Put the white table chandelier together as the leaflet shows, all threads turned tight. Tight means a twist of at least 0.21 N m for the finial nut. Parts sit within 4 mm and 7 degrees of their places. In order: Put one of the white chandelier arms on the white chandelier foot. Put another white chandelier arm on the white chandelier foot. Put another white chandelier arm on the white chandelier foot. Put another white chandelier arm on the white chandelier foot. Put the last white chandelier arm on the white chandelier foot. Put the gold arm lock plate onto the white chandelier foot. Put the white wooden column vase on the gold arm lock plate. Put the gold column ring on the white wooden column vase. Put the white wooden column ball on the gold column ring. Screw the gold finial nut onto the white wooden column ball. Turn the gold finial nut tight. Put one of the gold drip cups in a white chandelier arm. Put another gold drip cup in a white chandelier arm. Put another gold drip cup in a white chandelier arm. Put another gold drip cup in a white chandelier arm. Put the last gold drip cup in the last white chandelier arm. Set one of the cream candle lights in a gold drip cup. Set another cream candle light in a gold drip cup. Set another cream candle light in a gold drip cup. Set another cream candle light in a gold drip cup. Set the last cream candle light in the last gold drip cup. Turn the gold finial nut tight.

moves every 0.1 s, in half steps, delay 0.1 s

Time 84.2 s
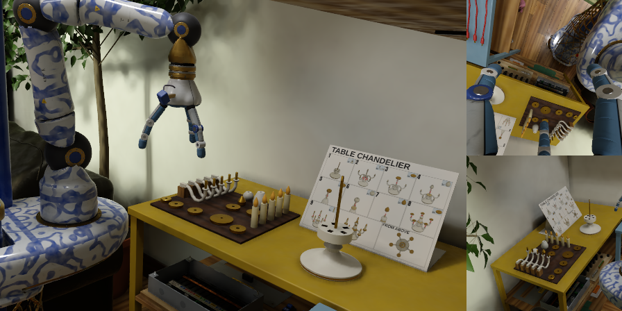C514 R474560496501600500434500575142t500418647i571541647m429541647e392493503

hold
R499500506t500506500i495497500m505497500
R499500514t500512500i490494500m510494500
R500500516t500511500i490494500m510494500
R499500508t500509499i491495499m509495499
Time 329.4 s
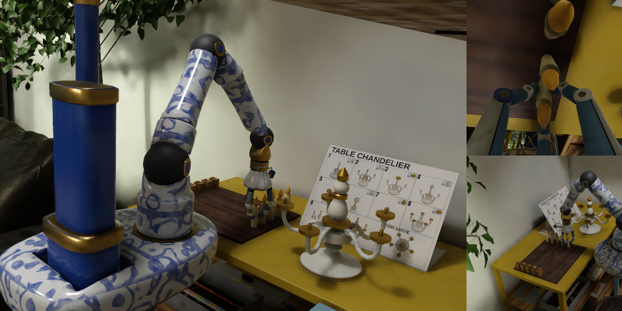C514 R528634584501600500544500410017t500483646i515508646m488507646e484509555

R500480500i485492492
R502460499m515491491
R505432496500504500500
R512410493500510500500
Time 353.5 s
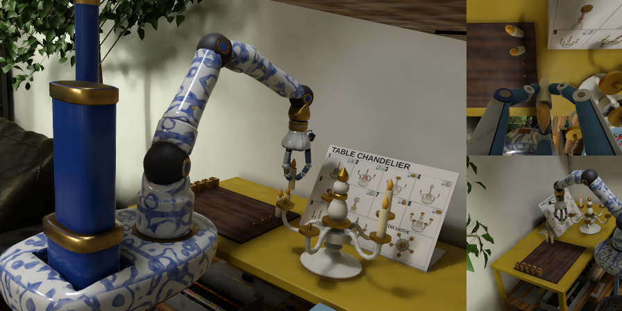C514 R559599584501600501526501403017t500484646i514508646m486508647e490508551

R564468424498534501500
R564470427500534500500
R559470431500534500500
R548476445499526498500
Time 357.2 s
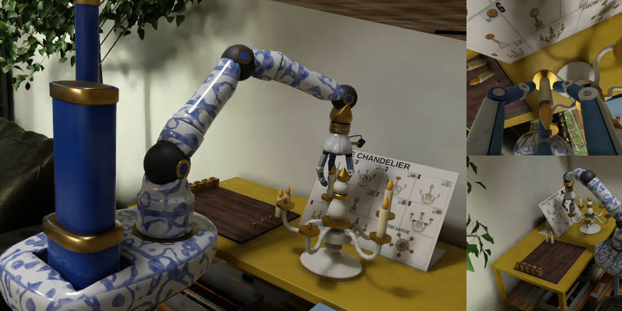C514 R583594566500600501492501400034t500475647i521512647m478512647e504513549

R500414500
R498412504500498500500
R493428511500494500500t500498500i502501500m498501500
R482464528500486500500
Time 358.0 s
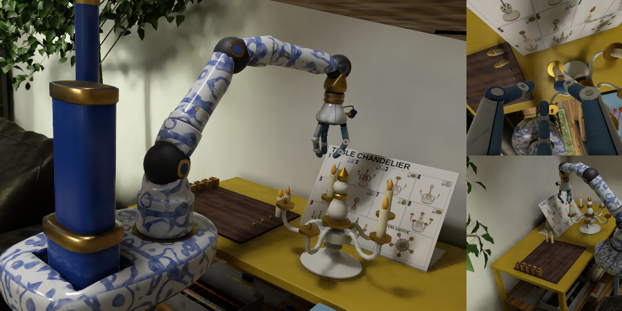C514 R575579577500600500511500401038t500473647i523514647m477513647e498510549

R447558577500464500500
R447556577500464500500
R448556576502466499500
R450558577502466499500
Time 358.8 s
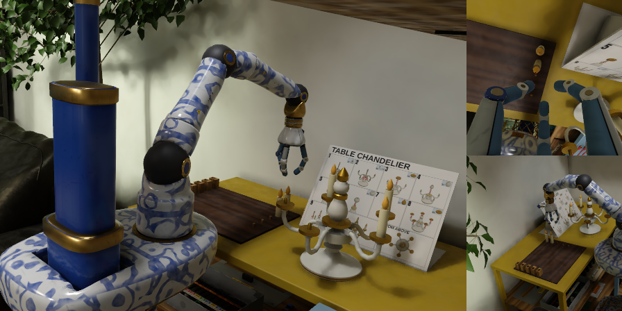C514 R552609610500600500560500420038t500473647i523514647m477513647e491518563

R492548509502488499500
R498524501
hold
R500500500
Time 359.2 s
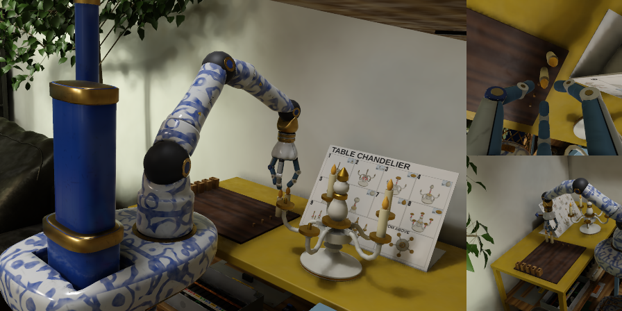C514 R551615611501600501565500424038t500473647i523514647m477513647e491520565

hold
R500502500
R500510500
R500524500
R502540499
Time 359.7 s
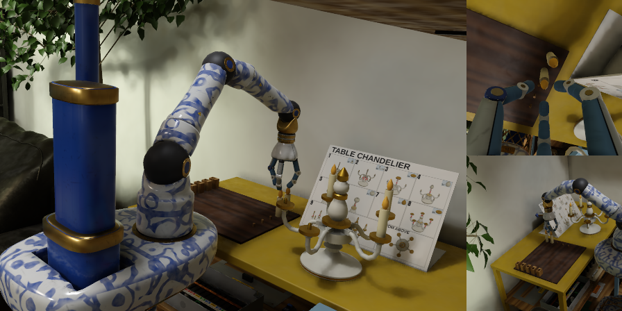C514 R551617611501600501565500424038t500473647i523514647m477513647e492521566

R502550499
R500556500
R500554500
R500544500
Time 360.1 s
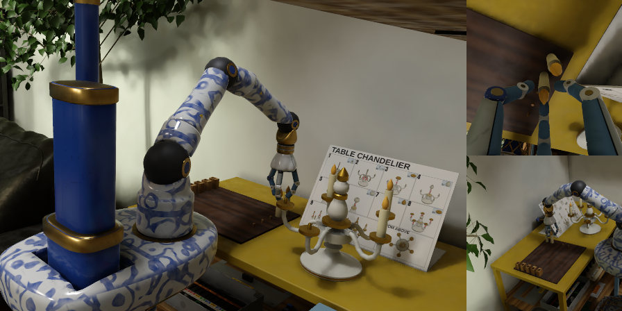C514 R551630611500600500564500424038t500473647i523514647m477513647e494526569

R500532500
R499516498
R500504500
hold
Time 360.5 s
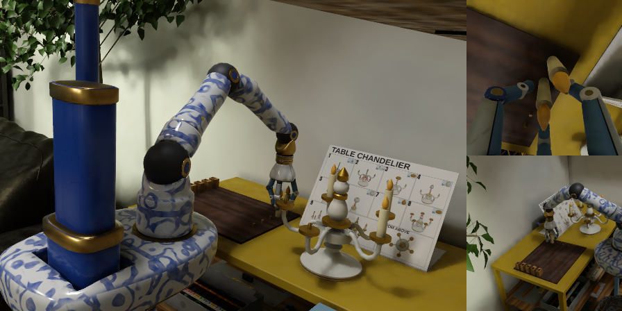C514 R551634611501600501564500424038t500473647i523514647m477513647e495528570

Rt500503500i497498500m504498500
Rt500505500i495497500m505497500
Rt500505500m505497500
Rt500505500i495497500m506497500
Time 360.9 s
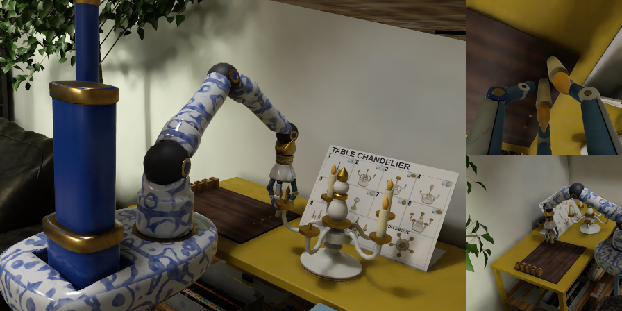C514 R551634611501600501564500424030t500477647i520512647m480511647e495528570

Rt500505500i495497500m506497500
Rt500505500i495497500m506497500
Rt500505500i495497500m506497499
Rt500501499i498499499m503498498
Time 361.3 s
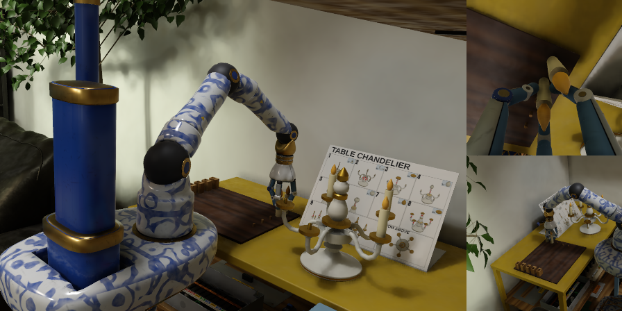C514 R551634611501600501564500424019t500482647i515509647m485509648e495527570

Rt500506497i492495495m509495495
Rt500511494i486492491m514491491
R499496498t500513494i483490490m517490490
R499480498t500513494i484491491
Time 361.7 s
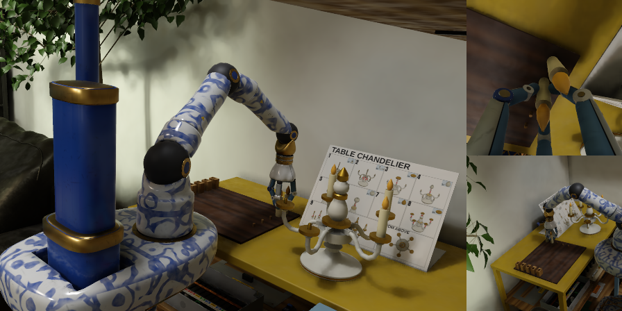C514 R551634611501600501564500424017t500483646i514508646m486508647e495527570

R500458500
R500430500500508500500
R500406497498518501500
R500394487498526501500
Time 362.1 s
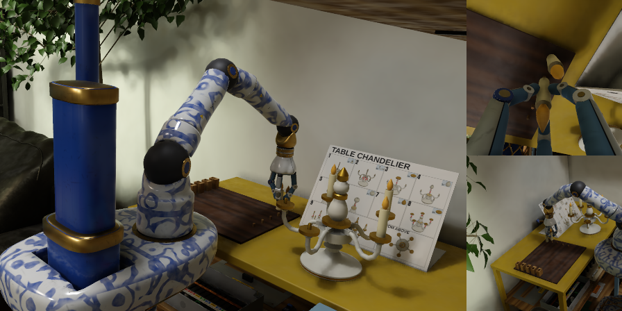C514 R551622611501600501561500421016t500483646i514508646m487508646e492521566

R499392477500528500500
R498398460500532500500
R498406444498534501500
R499420429498536501500
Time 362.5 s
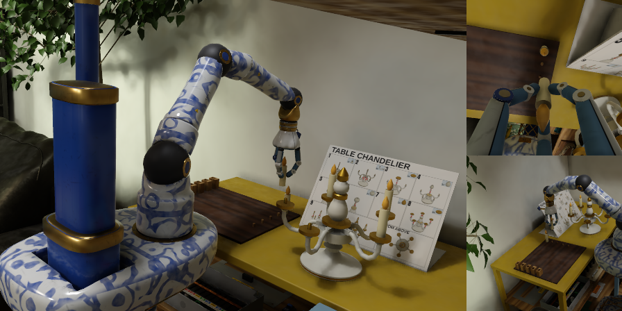C514 R551597603501600501539501408016t500483646i514508646m487508646e487511557

R499436410498536501500
R497456399498536501500
R498472393498536501500
R498488390498534501500
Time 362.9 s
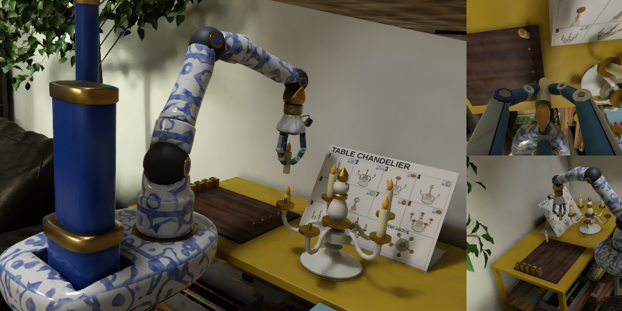C514 R551587585501600501516501401016t500483646i514508646m487508646e482501544

R498498388498530501500
R497504386498528501500
R497508386497530500500
R498508388497530500500
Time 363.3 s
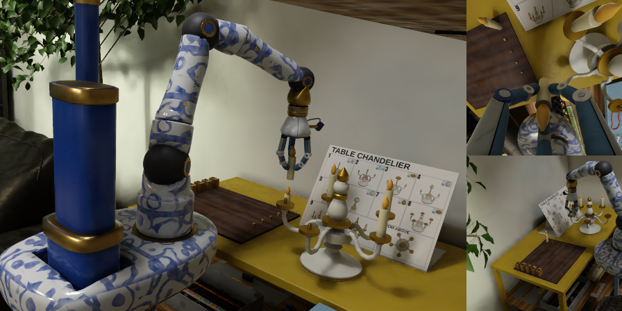C514 R551587557501600501490501401016t500483646i514508646m487508646e479495530

R498508388498528501500
R498508388498528501500
R498506388498530501500
R498506388497530500500
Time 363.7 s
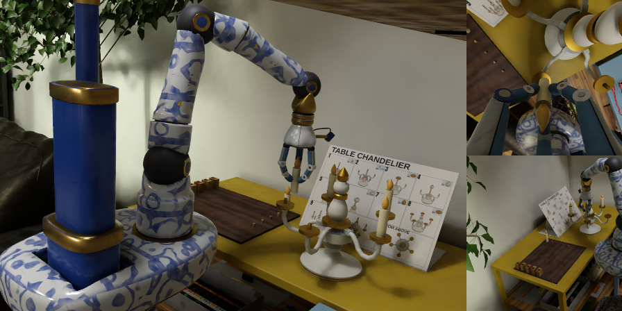C514 R551588533500600501468501405016t500483646i514508646m487508646e478492518

R498506388497528500500
R498506390497528500500
R500506396498528501500
R500506418500522500500
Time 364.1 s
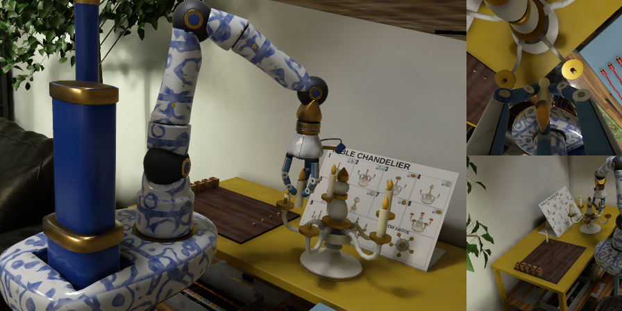C514 R551590509500600501448501414016t500483646i514508646m487508646e477491511

R500504443499514498500
R500500472
R501500492497502500500
hold
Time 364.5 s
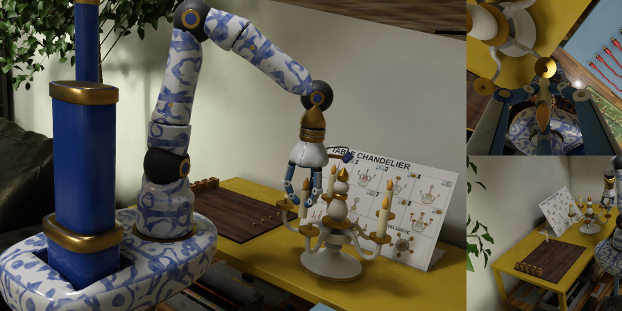C514 R551590501501600501443501418016t500483646i514508646m487508646e478491511

hold
R508502501
R517504499
R522508498502500499500i485490492m515490491e529510541
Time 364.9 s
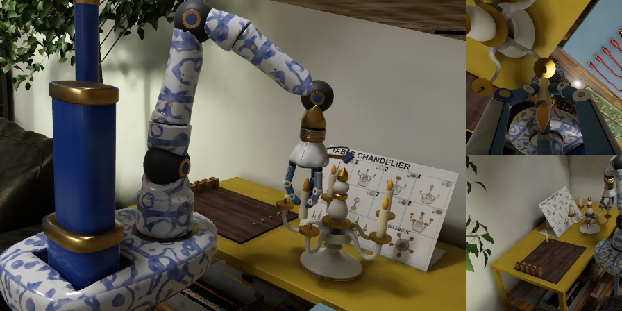C514 R552590501501600500443500418016t500483646i514508646m487508646e480492514

R522510495
R516514497502500499500
R507516499
R500512500
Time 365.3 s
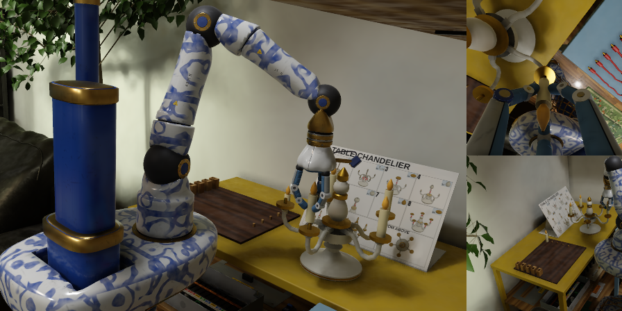C514 R556594501501600501443502418016t500483646i514508646m486507647e485494521

R499508498
R500506500
hold
hold
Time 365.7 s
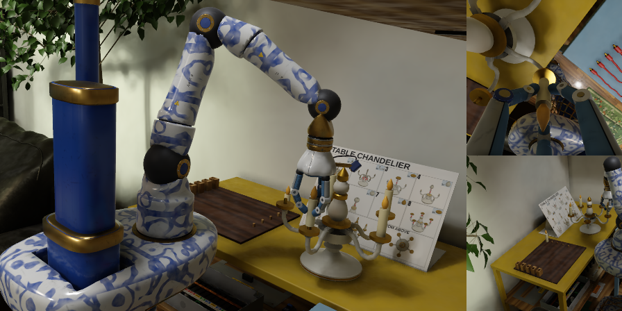C514 R556595501501600501443502418016t500483646i514508646m486507647e486494521

hold
R500508500
R500516500t500510496i489493494m512492494
R500512500t500504498i496497498m504497498
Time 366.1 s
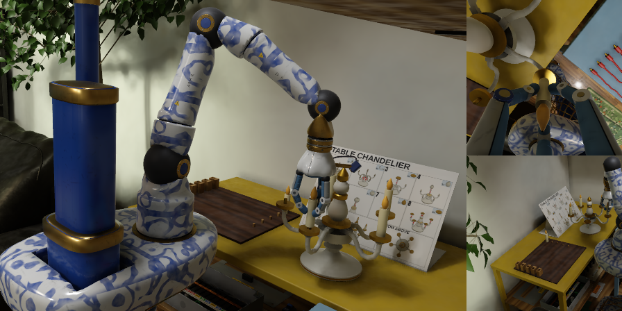C514 R556596501501600501443502418016t500483646i514508646m486507647e487495522

Rt500499500i501500500m499500500
Rt500499500i501501500m499501500
Rt500499500i501501500m499501500
Rt500498500i502501500m498501500
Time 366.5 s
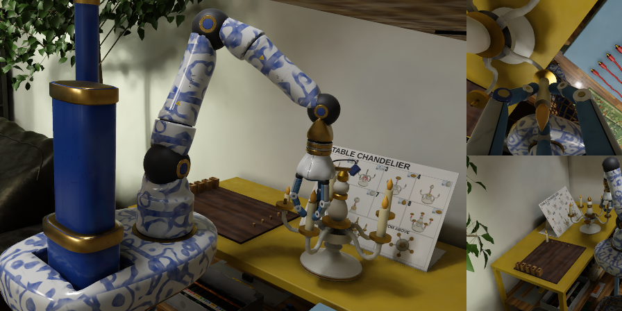C514 R556597501501600501443502418021t500481647i515509647m485508647e487495522

Rt500494500i506503500m494503500
Rt500494500i506503500m494504500
Rt500497500
hold
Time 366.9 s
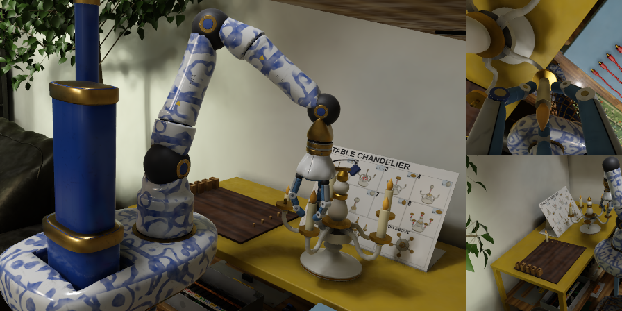C514 R556597501501600501443502418033t500475647i521512647m479512647e487495522

R500498500
R500482500
R500462500
R500436500
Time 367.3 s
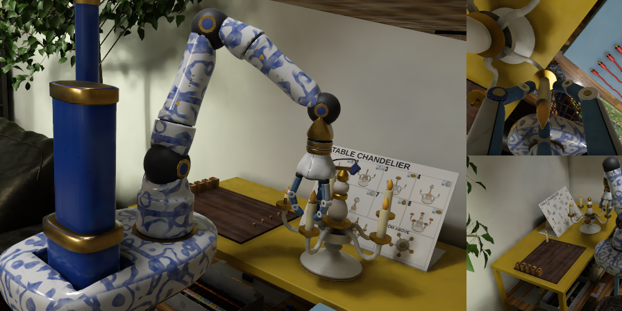C514 R556593501502600501443502418034t500475647i522512647m478513647e485494520

R500416500
R500412503500498500500
R500422510500494500500t500498500i502501500m498501500
R501452536498486501500
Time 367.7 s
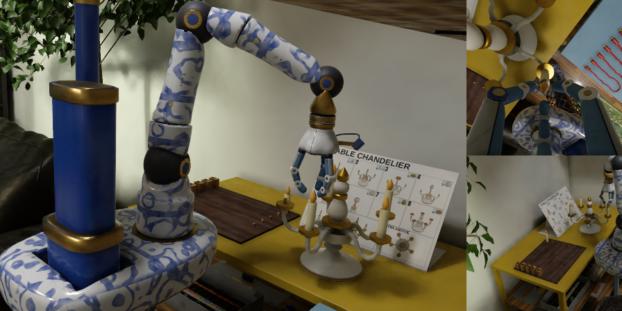C514 R556577502502600501444502417034t500475647i522512647m478513647e476491509

R502484563500476503500
R504512584500470503500
R503528596500466500500
R503534601502466499500
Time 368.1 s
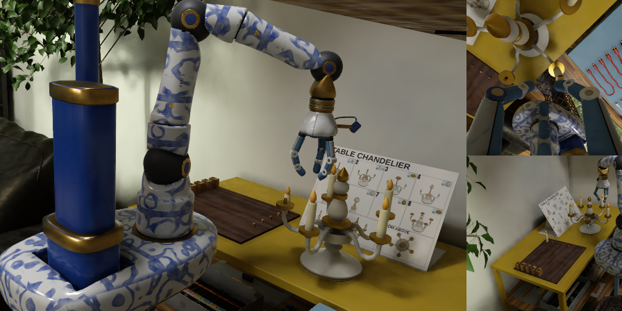C514 R556575516501600501460501408038t500473647i524513647m476514647e477492514

R503534601502466499500
R506532601500466500500
R506532601500464500500
R503534601503464500500
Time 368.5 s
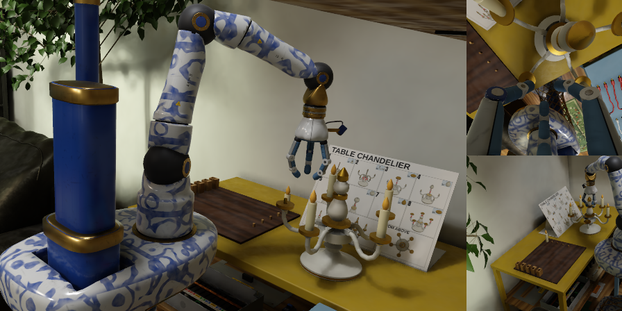C514 R557583538501600500485500401038t500473647i524513647m476514647e481494527

R503534601503466500500
R504532600502466499500
R506532601502466499500
R506532601502466499500
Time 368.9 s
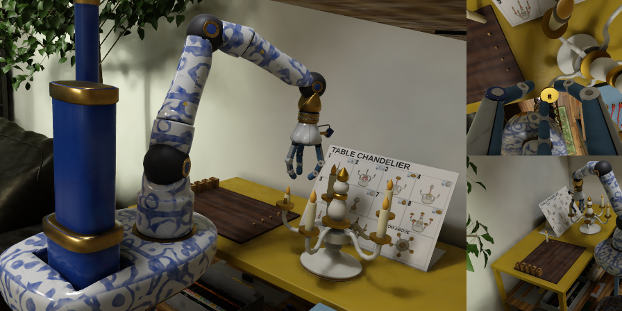C514 R557590560500600500511500401038t500473647i524513647m476514647e484500539

R506534601502464499500
R506534601502464499500
R507532600502466499500
R506532601502466499500
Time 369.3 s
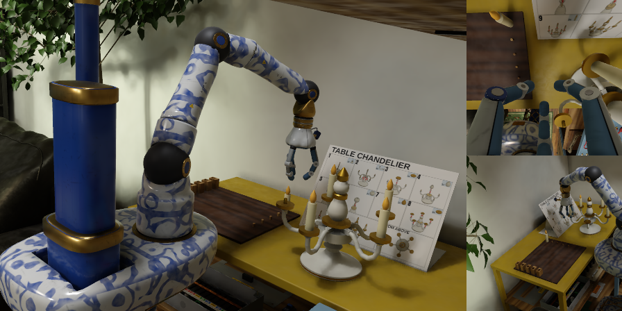C514 R558598583500600500537500407038t500473647i524513647m476514647e489508552

R506532601502466499500
R506532601503466500500
R507532600503466500500
R506534593502466499500
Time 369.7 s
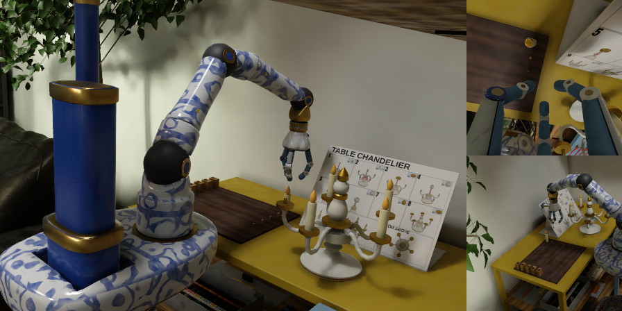C514 R558606607499600500562500422038t500473647i524513647m476514647e494519563

R506536583502470499500
R503538554502482499500
R503536526502492499500
R504520507
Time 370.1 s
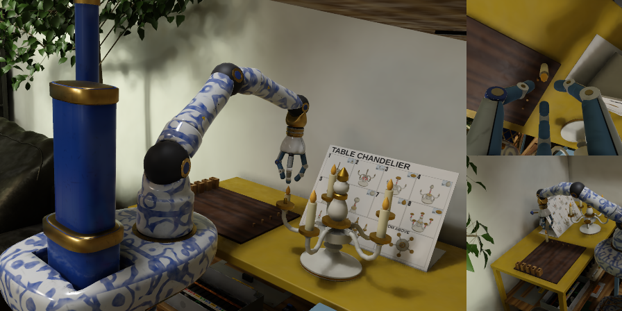C514 R558614620499600500573500432038t500473647i524513647m476514647e498529569

hold
hold
hold
R500510500
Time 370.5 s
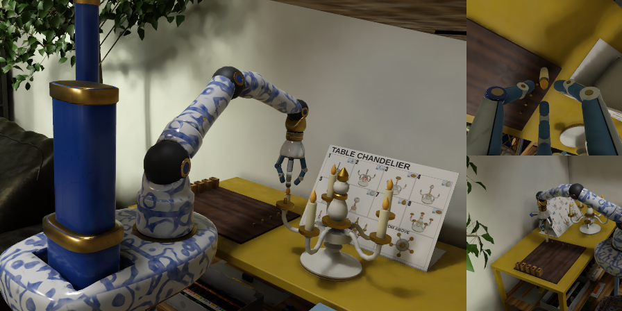C514 R559616620500600500573500432038t500473647i524513647m476514647e499530569

R499526498
R499540498
R500550500e499522514
R500556500
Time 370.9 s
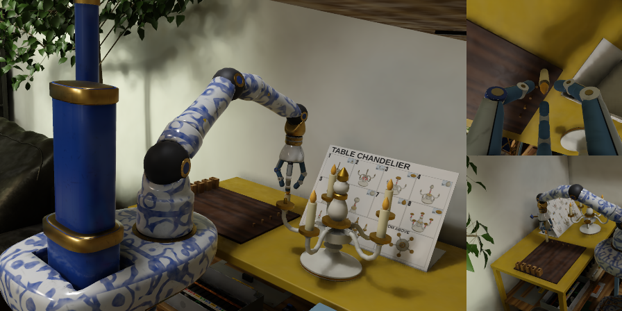C514 R558622620500600500573500432038t500473647i524513647m476514647e499533571

R500554500
R500544500
R500532500
R500516500
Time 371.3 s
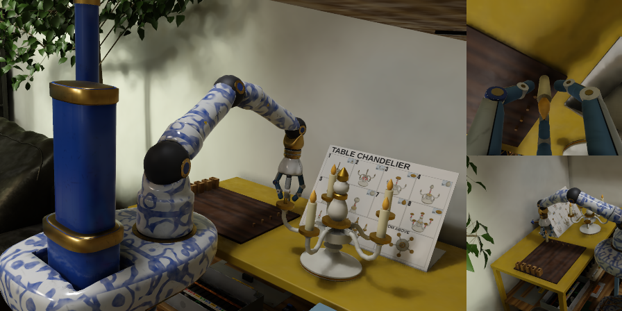C514 R559633620500600500573500432038t500473647i524513647m476514647e500537574

hold
hold
Rt500503500i497499500m504498500
Rt500506500i495497500m506497500
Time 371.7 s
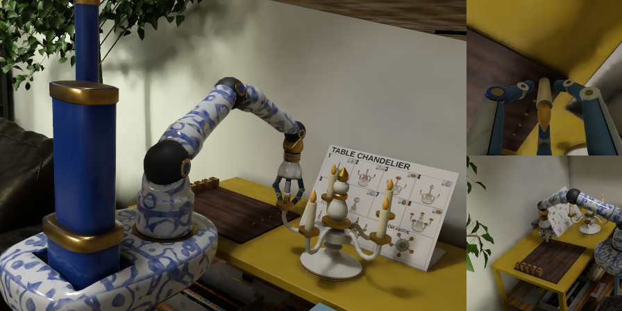C514 R559634620500600500573500432037t500474647i523513647m477513647e500537574

hold
Rt500506500i495497500m506497500
Rt500505500i495497500m506497500
Rt500505500i495497500m506496500
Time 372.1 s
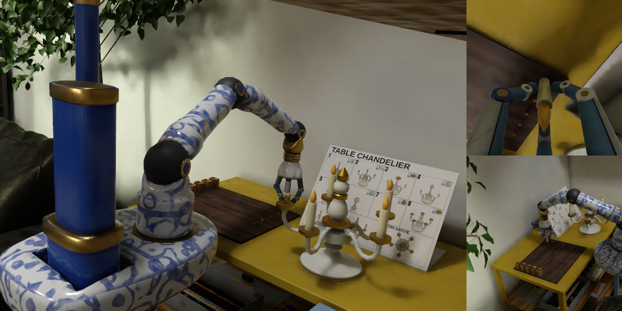C514 R559634620500600500573500432022t500482647i517510647m484510647e500537574

Rt500506500i495497500m506496499
Rt500503499i496498498m504497498
Rt500507496i490495494m510494494
Rt500512493i484491490m516490489
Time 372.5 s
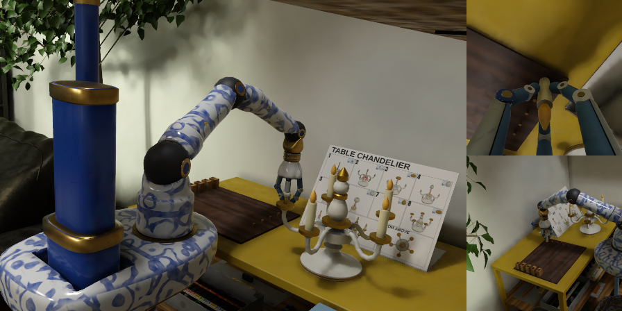C514 R559634620500600500573500432018t500483647i515508647m486508648e500537574

R500498500t500514493i483491490m518490489
R500484500
R500464497t500513494i484491491
R498440488m517490490
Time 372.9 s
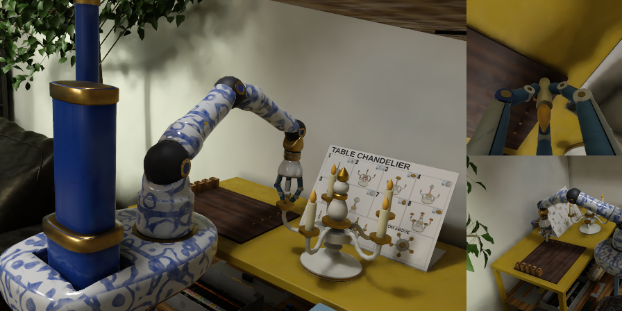C514 R559630620500600501573500432016t500484646i515508646m487508647e500536573

R495426475
R489430452
R484444427
R483452410
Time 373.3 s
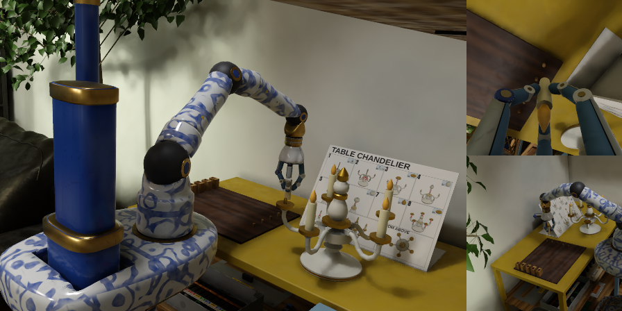C514 R557616610500600501573500432016t500484646i515508646m487508647e495522565

R484456405
R482460406
R482460406
R481458404
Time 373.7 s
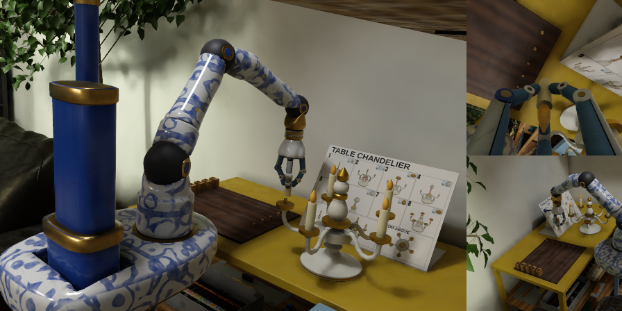C514 R553606587501600501573500432016t500484646i515508646m487508647e489508552

R483458403
R482460406
R482460406
R484458405
